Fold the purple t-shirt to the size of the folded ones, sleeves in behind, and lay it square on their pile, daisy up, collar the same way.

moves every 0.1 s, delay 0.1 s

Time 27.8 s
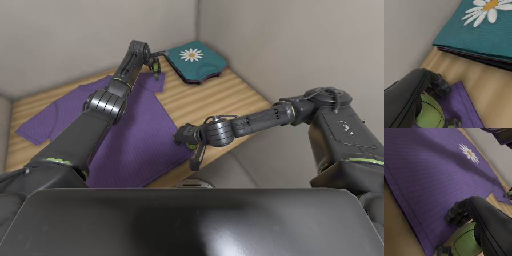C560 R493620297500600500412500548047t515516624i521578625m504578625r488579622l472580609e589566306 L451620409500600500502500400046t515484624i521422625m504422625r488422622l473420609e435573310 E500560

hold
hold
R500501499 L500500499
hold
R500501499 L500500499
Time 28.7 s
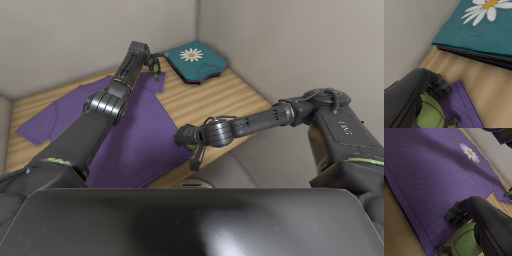C560 R493621297500600500412500548047t515516624i521578625m504578625r488579622l472580609e589566305 L451621409500600500502500400046t515484624i521422625m504422625r488422622l473420609e435574310 E500560

R500500499 L500500499
R500501499
R500502499 L501500499
L500500499
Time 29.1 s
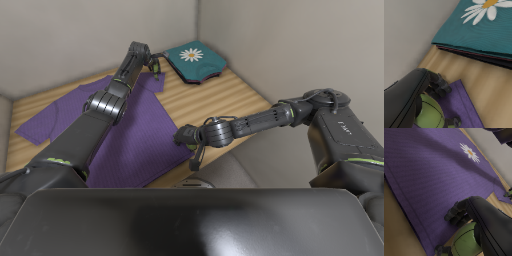C560 R493621297500600500412500548046t515516624i521577625m504577625r488579622l472580609e589567305 L451621409500600499502499400046t515484624i521422625m504422625r488422622l473420609e436574310 E500560

L500500499
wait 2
Rm500501501
Rt500503500i500499500m500498501r500497500l500498500 L500499498r500504500l500503500
R500501499t501511499i500495500m500498500r500493500l500494500 L500500497t501490499i500505500m500503500r500506500l500506500
R499501500t502524495i500488498m500494498l500494500 L500500497t501478496i500511499m500506499
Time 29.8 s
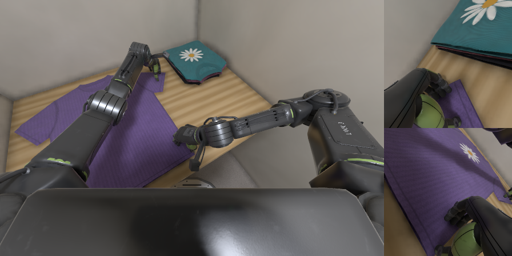C560 R493621297499600500412499548045t515517624i521577625m504577626r488577622l472579609e589567305 L451622409500600500502500400046t515484624i521423625m504423625r488424622l472422609e435574310 E500560

R498501500t503536488i500479495m500489497r500495500l500494500 L500500496t503464489i500519496m500511497r500504500l500504500
R498501500t503534486i499478494m500487497r500495500l500495500 L500500496t504462483i499522493m501514496r500505500l500505500
R498500500t502519492r500494500l500494500 L500499496t503477490i499516495m500511497r500507500l500507500
R498499500t500504500i500492499m500495500r500493500l500493500 L501498496t497525510i500490504m500498503r500502500l500502500
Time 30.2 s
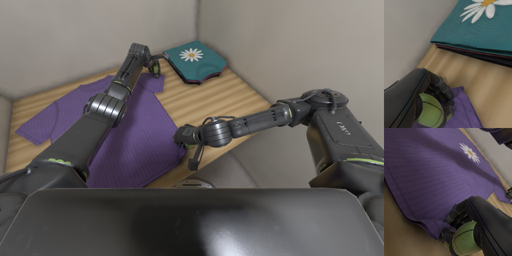C560 R492622298500600500412500548000t517548616i520562623m504565622r488569622l472571609e588567306 L451622408500600500502500400000t518449615i520441622m504436622r488430622l472428609e434576309 E500560

R498499501t500497503i500494500m500498501r500493500l500494500 L501498496t497530510i501489504
R498500501t499495503i500495500l501495500 L500499496t498527508i501492503m500496503r500501500l500501500
R497500501t499493504i500498500m500499501r500498500l501498500 L500500496t500508502i501499501l500501500
R497500501t498486505i501504501m500501501r500502500l500502500 L500500496t500497500i500504500m500503500r500504500l500504500
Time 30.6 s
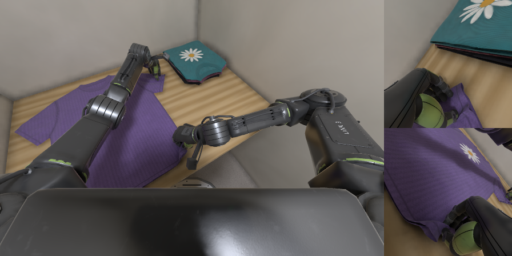C560 R491622298500600500412500548002t516543620i520559624m504563624r488562622l472564609e586567306 L451622407500600500502500400027t515475625i521432626m504433625r488433622l472431609e433577308 E500560

R498500501t499486505i501506502m500501502 L500500496t501487497i500505498m500502499r500505500l500505500
R498500500t499492503i500503502m500499501r500499500l500499500 L500500496t502475493i499511497m500505498r500505500l500505500
R498501500t500506499i500499500m500499500r500495500l500495500 L500500496t504465485i499516494m500509497
R498501500t502520493i500492497m500496498r500494500l500494500 L500499496t505466481i499518493m500510496
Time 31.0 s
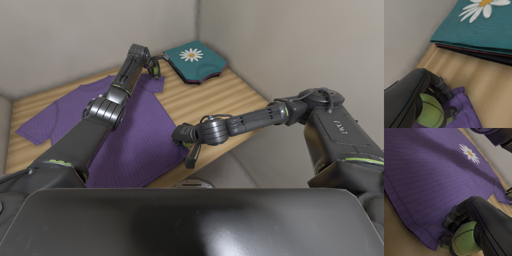C560 R490621299500600500412500548015t515531625i521561625m504562625r488563622l472565609e585567307 L451622405500600500502500400002t516457620i520441623m504437624r488438622l472436609e432579307 E500560

R498501501t504533485i499485494m500492497 L500499496i500518493m500509497r500502500l500502500
R497501501t505536479i499481492m501490496 L500499496t505476485i500519492r500503500l500503500
Rt505532480 Li499520492m501508498l500503500
R499500500t505532480i499481492r500499500l500499500 L500499497t504476485i498521491m501509497r500503500l500503500
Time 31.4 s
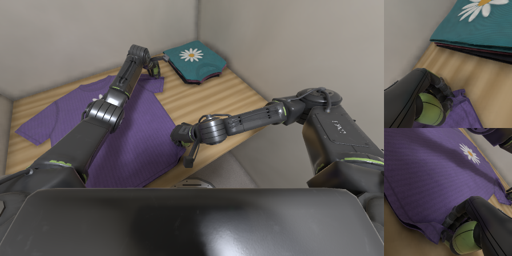C560 R489622299500600500412500548000t516543621i521558624m504559624r488558622l472560609e585567307 L451622404500600500502500400000t516450618i522440624m504442623r488440622l472438609e431580306 E500560

R499500500t505533479i498480491m500490496r500498500l500498500 Lt504476485l500503500
Ri499479491 Lt504475484i496521491m500510496r500503500
Ri502478491m500490496r500498500 Li491516493m500512495l500503500
Rt506533480m500490496l500499500 Lr500503500
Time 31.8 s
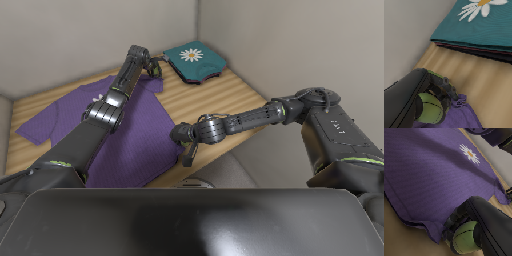C560 R488622300500600500412500548000t515544621i518559624m504559624r488556622l472558609e584567307 L451622404500600500502500400000t515445616i528447623m504440625r488443622l472442609e431581306 E500560

Rt505534479l500499500 Lt507479486i495516492
Ri498478490m501489496r500499500 Li496518491
Rt505534479l500499500 Lt508478486
Ri498477490
Rm500488495 Lm503515494l500501500
